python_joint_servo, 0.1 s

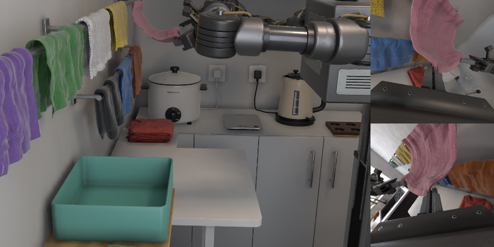R joints 40 69 -14 110 -53 19 -80, 554 -344 405, 57 77 -31, 67 -64 -37, 3. L joints 93 15 -83 115 -38 -43 -41, 551 -121 406, 60 -73 -32, -64 -68 35, 3. Torso joints 842. Base. Camera 497 1540 645, 2 -95 -30, -100 -2 1
right.servo_j([0.704, 1.201, -0.236, 1.926, -0.927, 0.326, -1.392])
right.gripper.move(0.003)
left.servo_j([1.621, 0.265, -1.454, 2.006, -0.663, -0.751, -0.714])
left.gripper.move(0.003)
torso.move(0.842)
base.move(0.000, 0.000, 0.000)

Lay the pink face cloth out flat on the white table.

right.servo_j([0.530, 1.294, -0.128, 2.074, -0.850, 0.325, -1.263])
right.gripper.move(0.005)
left.servo_j([1.666, 0.268, -1.471, 2.139, -0.783, -0.795, -0.487])
left.gripper.move(0.005)
torso.move(0.840)
